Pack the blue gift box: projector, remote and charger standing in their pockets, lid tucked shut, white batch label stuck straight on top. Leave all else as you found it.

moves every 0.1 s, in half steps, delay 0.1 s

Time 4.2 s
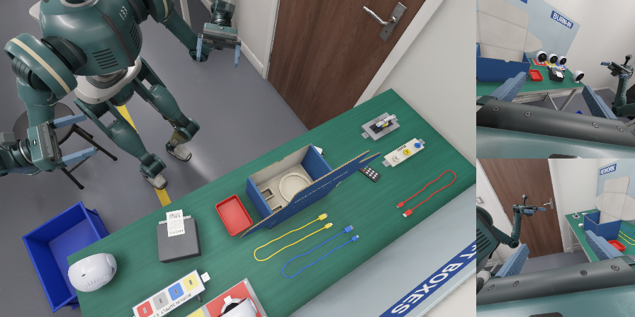C564 R402650342589510545546496411110e331707351 L483654411495511401402483503110e457713491

hold
R500496500 L500496500
R500482500e500482500 L500482500e500482500
R500466500e499466502 L500466500e497466501
R500454500e501454498 L500452500e502454501
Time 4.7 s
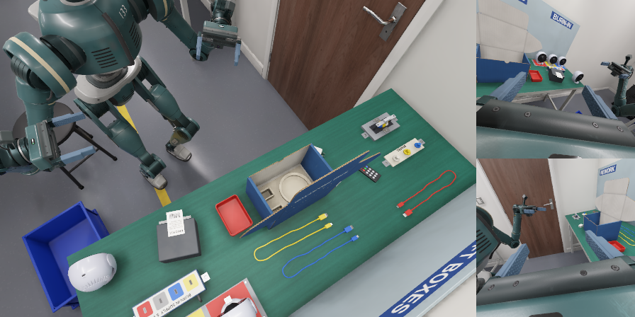C564 R402646341589510545546496411110e331703350 L483650411495511401402483503110e457709491

R500446500e499450491 L500446500e510452498
R500448500e499452491 L500450500e508454497
R500458500e500458500 L500458500e500458500
R500460500e501460503 L500460500e497460501
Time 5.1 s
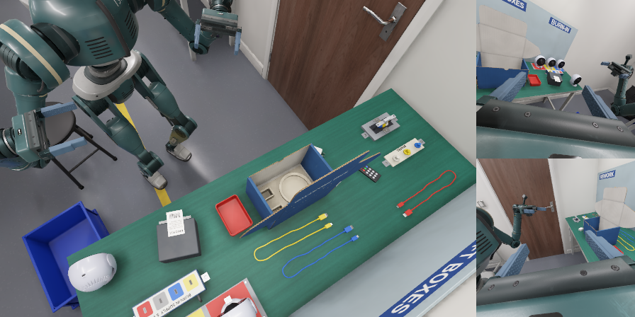C564 R402636341589510545546496411110e330696349 L483641411495511401402483503110e459701491

R500460500e501460503 L500460500e497458501
R500462500e500460504 L500464500e495460502
R500476500e500470511 L500474500e488468503
R500490500
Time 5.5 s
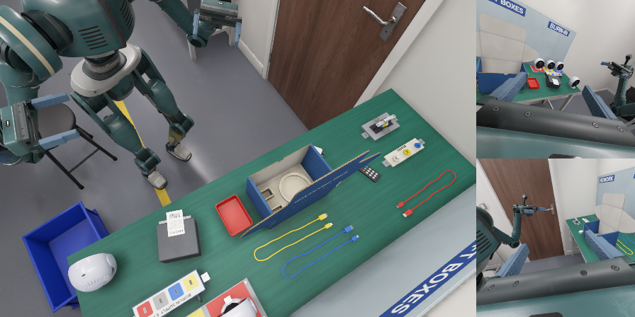C564 R402628342589510545546496411110e331685350 L483632411495511401402483503110e457691491

hold
hold
hold
hold
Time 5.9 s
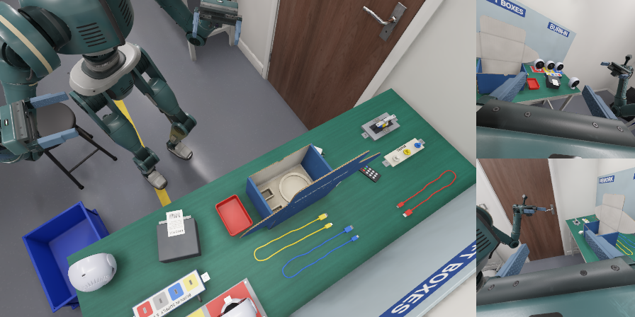C564 R402628342589510545546496411110e331685351 L483632411495511401402483503110e457691491

hold
B503503497
B507507494
B512512490
B517516486
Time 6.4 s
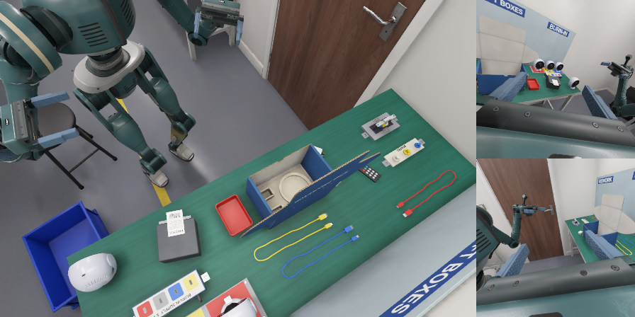C564 R403628342589510544545496411110e332685351 L485632410494511401402483504110e459691491

B522520482
B526524478
B529527476
B532530473
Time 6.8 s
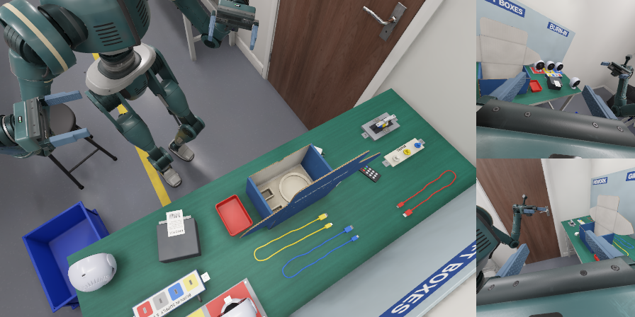C564 R410628342591510539540496408110e339685355 L496632406488511401402483510110e473691488

B535532471
B537534468
B539536467
B540537466
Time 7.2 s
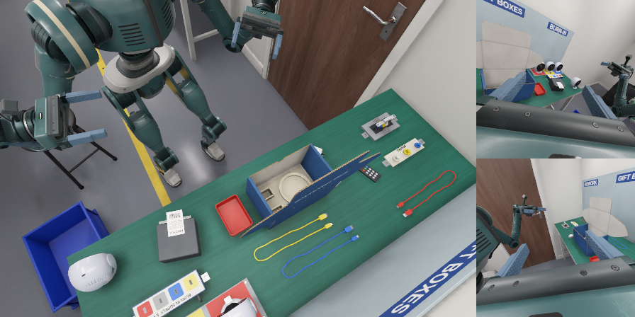C564 R421628342595510531531496405110e351685361 L512632398479511403403483519110e496691482

B540537466
B540537466
B540537467
B539536468
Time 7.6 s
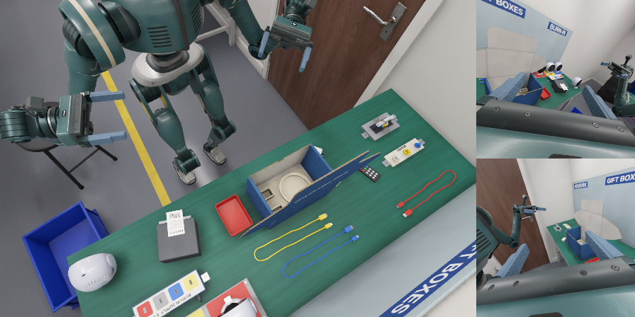C564 R436628340597510520520496402110e370685368 L532632386468511406406483530110e529691470

B537534469
B534532471
B531529473
B528526476
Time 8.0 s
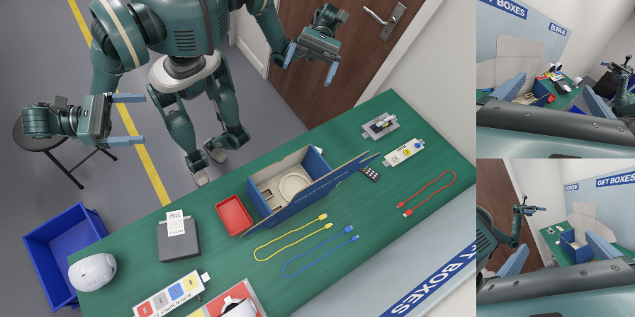C564 R446628338599510512513496401110e380685371 L546632376461511409409483537110e546691462

B525523479
B521520482
B516516486
B512511490
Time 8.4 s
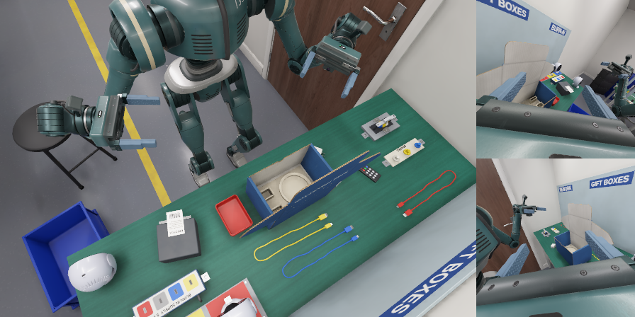C564 R453628336599510506507496400110e390685372 L555632368456511411411483542110e562691452

B507507494
hold
hold
hold
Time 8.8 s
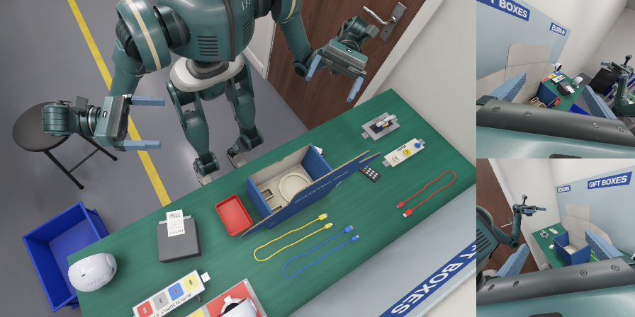C564 R455628336599510505505496400110e394685373 L557632366454511412412483544110e567691449

hold
hold
hold
hold
R494508489501504503500
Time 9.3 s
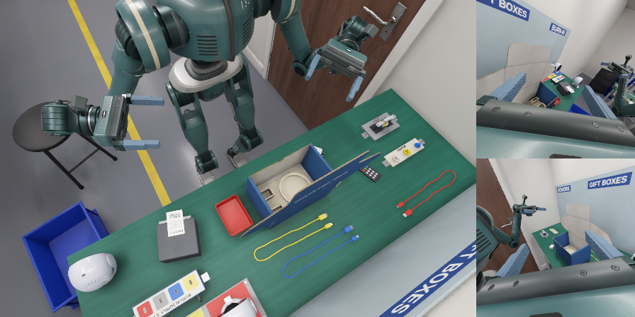C564 R455628336599510505505496400110e394685373 L557632366454511412412483543110e567691449

R485518474504510506500
R471532451509520510500
R459546428513530516500
R450558413516540524500
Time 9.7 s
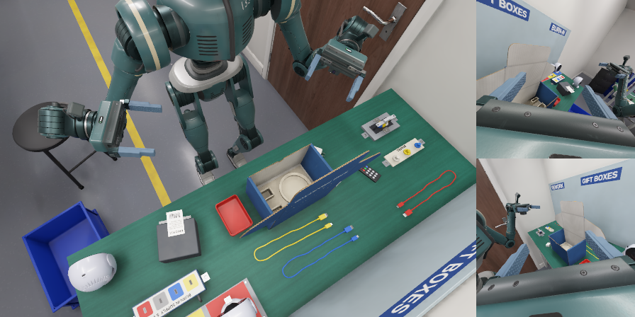C564 R450633328599516495495500400110e391684375 L557632366454511412412483544110e567691449

R444564407520550530500
R440566405521554533500
R439564409519556532500
R440564411520558530500
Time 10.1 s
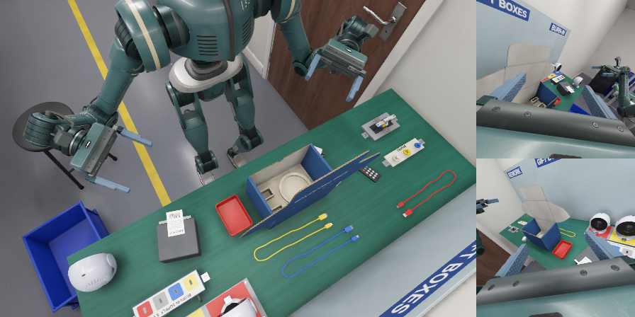C564 R438646309586539466460509409110e383680378 L557632366454511412412483544110e567691449

R442562417521558528500
R445558425521558526500
R448552432523558523500e482474481
R451548440524558521500
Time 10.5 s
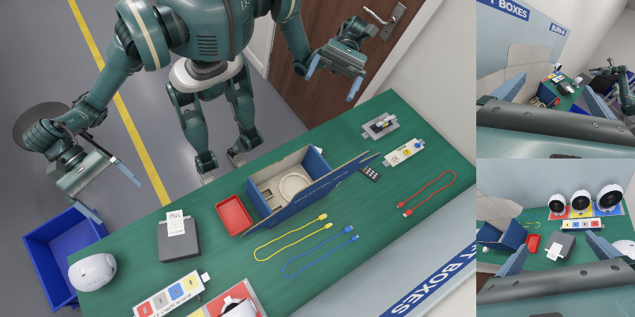C564 R426659292556561444424510435110e378674377 L557632366454511412412483544110e567691449

R453546443524560521500
R455542448523560518500
R457538453522560514500
R461538459523560512500
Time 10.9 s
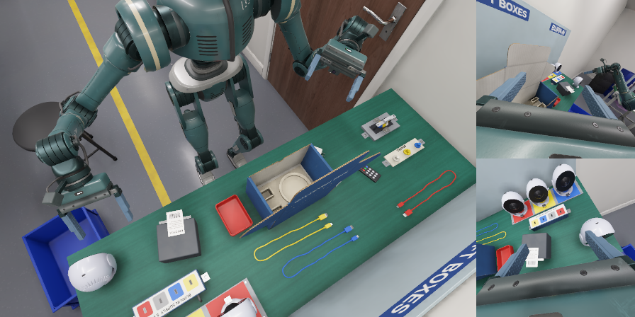C564 R415669281520577439403506475110e375666369 L557632366454511412412483543110e567691449

R463536465522562509500
R464532467522562505500e517470444
R468532469522562500500e520466443
R469532470519564497500e519460445
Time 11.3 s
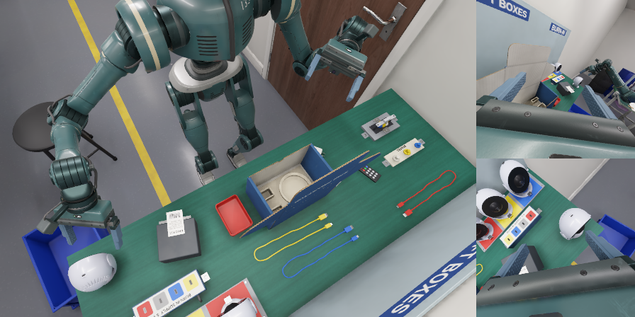C564 R408675274493585448401501515110e376660360 L557632366454511412412483543110e567691449

R469530470518564494500e520460448
R471530470517564492500e527470451
R473532471515562491500e537482455
R476530470511560489500e541488459
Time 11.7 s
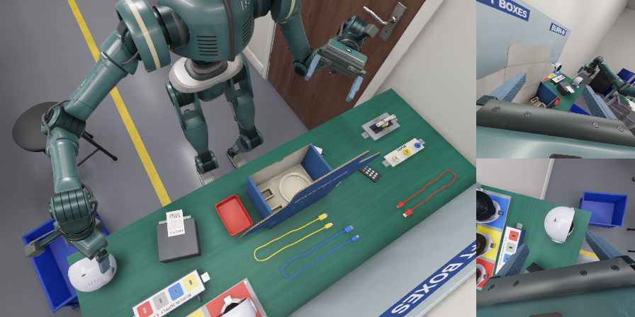C564 R401682267476592468419499558110e381653349 L557632366454511412412483543110e567691449

R479528472507554488500e538486462
R485520479505540489500e529490473
R491512485503526493500
R496506494
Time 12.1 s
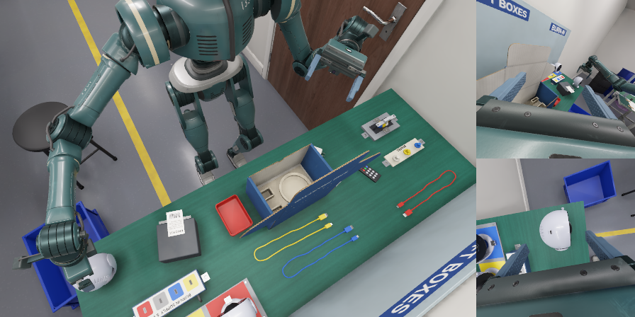C564 R397687262474595484447500585110e389650341 L557632366454511412412483543110e567690450

R499502497
hold
R500500500500500500500
R502504501
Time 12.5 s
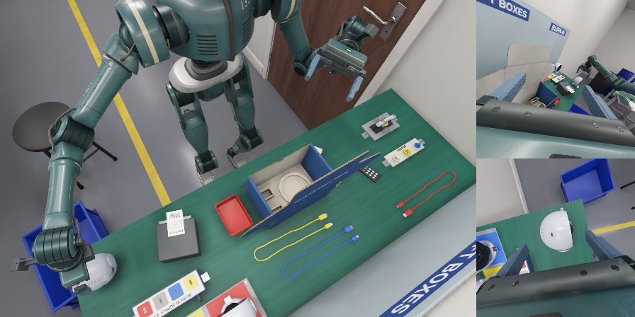C564 R396688261474596486452500588110e390650340 L557632366454511412412483544110e567690450

R502514501
R503528499500502500500
R499548497
R497560497500502500500
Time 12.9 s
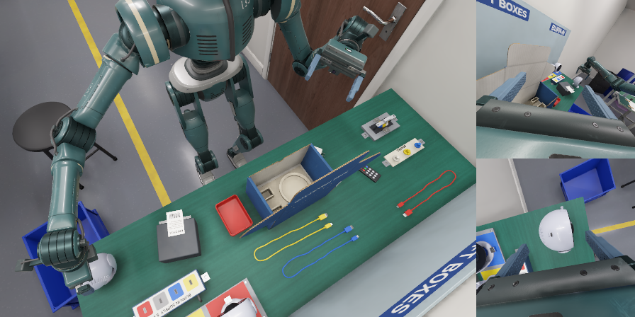C564 R397694261474596486453500588110e391652340 L557632366454511412412483544110e567690450

R493558495
R492552494
R490548493
R489546495
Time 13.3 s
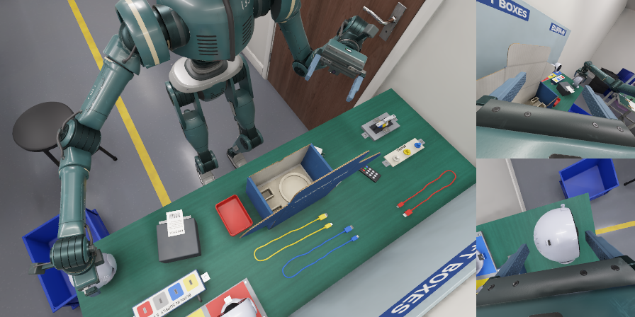C564 R395704260474596487453500588110e392654340 L557632366454511412412483544110e567690450

R491540496
R493530495
R497516497
hold
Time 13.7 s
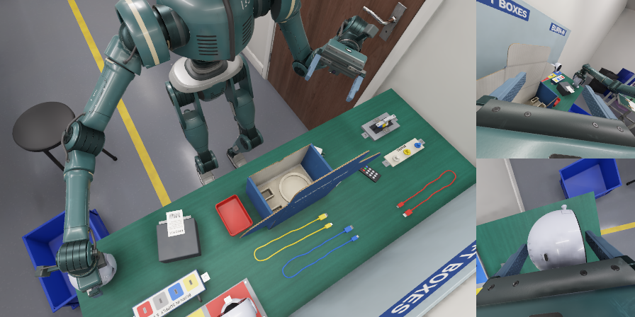C564 R393712259474596487453500588110e394656340 L557632366454511412412483544110e567690450

hold
R500500500498500499478
hold
R500500500500500500500
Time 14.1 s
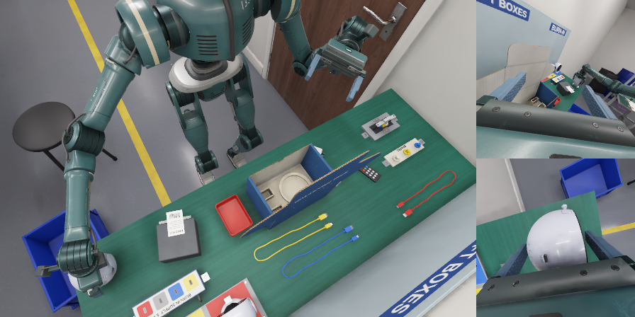C564 R393712259474596486453500588105e394657340 L557632366454511412412483544110e567690450

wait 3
R500500500500500500493
hold
hold
R501500498500500500504
hold
hold
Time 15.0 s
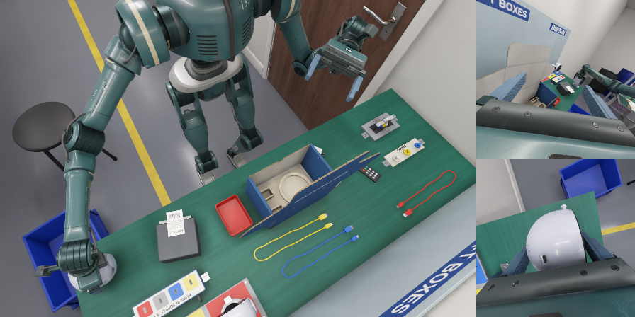C564 R393712259474596486453500588092e394657340 L557632366454511412412483544110e567690450

R500484500 L504506500510498498460
R504468502499498497500 L508514497519496495460
R520450509495492491500 L515526495536494491460
R543442516489484485500 L521536496553490488460
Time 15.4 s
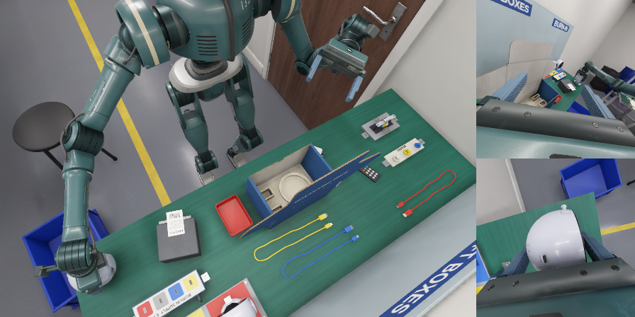C564 R394708259476596485452501588092e391655342 L558634365456521412410481540097e573686449

R574440529483472473500 L531544498562488483468
R599444542479464467500e439500550 L536550498564486482500
R615444551479460472500 L547560496562480476500e576412489
R620444555482462481500 L561570494558476470500e571408506
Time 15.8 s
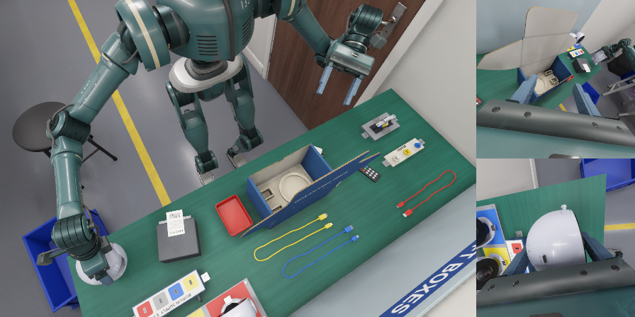C564 R411697266499595470437523574092e380655351 L565644364469562428405478522061e591670445

R620446555485464489500 L579584488550470469500e550424510
R619450557485464494500 L590596482540466467500e531448509
R617454556487464499500 L594600479527462468500e512480507
R619456557488466502500 L595600475514458471500
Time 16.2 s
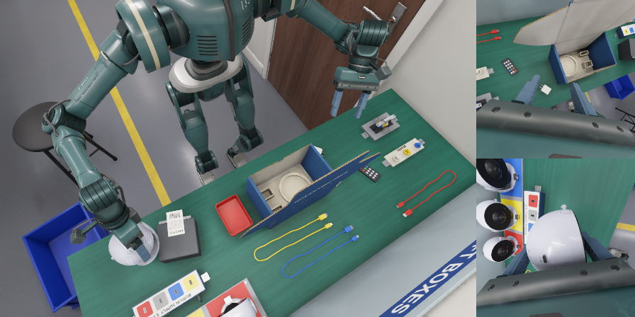C564 R433687276513591462423534555092e379655352 L579660362497586448400495498060e598659447

R619458557491466505500 L592600472504456480500
R618462559492466508500 L591600471495454485500
R619464557492466509500 L589600470491452492500
R620468560491466511500 L587598470486450498500
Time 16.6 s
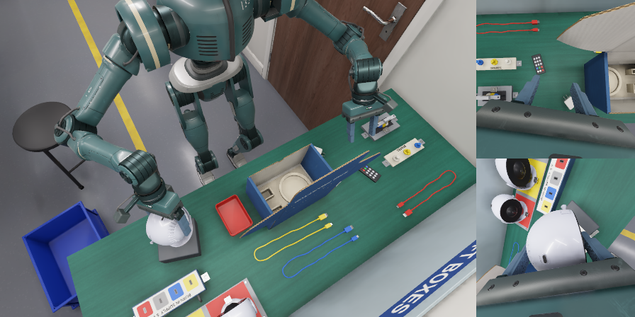C564 R458679288519589460411533531092e388658346 L600681356526587458407512467060e596662448

R620470560493464512500 L580594471484452506500
R618472559495464513500e589480449 L567582474485458511500
R620476560496466514500e591458445 L547562481487468510500
R618480559498468514500e592442448 L528538486491480507500
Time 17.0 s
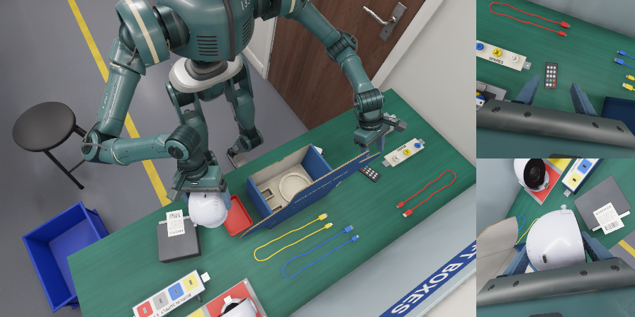C564 R484673300521589460404526506092e407659335 L617700351538584462423506436060e592668445

R618484559498468514500e600444458 L510518491494492504500
R618486559498468514500e608448470 L502506496
R622494561501466513500e618452483
R622496561503468514500e617456495
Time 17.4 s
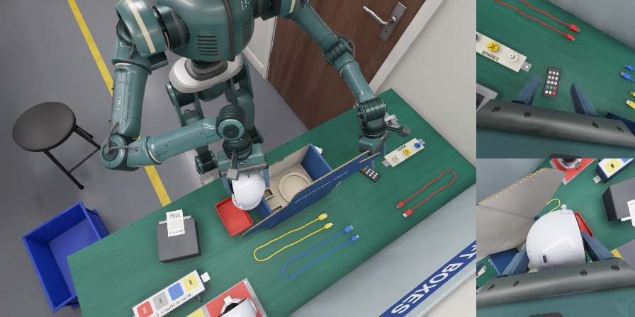C564 R509670312520591464403514482092e429648326 L621705349539584462430501429060e590670444

R621500558503470514500e622464510
R619504557503470512500e618476524 L499500502
R612510554506474511500e611484534
R600510547504478510500e598486540 L500500500
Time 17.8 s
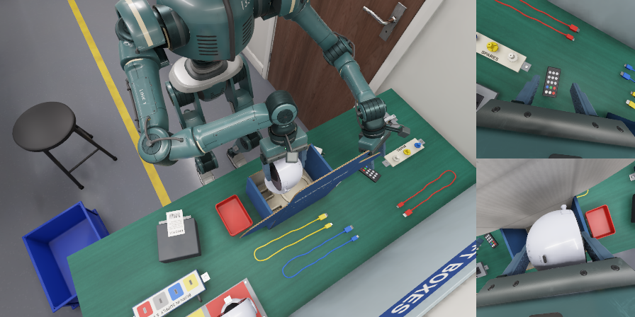C564 R535670324517594470408504461092e455640328 L621705349539584462429500429060e590670444

R572508535504484506500e571486532
R543504521503492503500
R518502508
hold
